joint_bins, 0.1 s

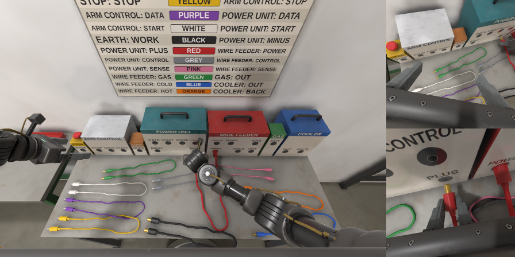R joints 23 2 -58 76 16 -70 44, 537 -12 55, 50 0 -87, 0 -100 0, 23. L joints 3 76 -4 127 -62 -15 91, 440 416 315, 50 -28 -82, -48 -88 0, 110. Torso joints 930. Base. Head 0 51. Camera 126 0 820, 62 0 -78, 0 -100 0

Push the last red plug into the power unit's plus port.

128 127 130 127 127 129 128 1 128 128 128 128 128 128 128 255 128 128 128 128 128 128
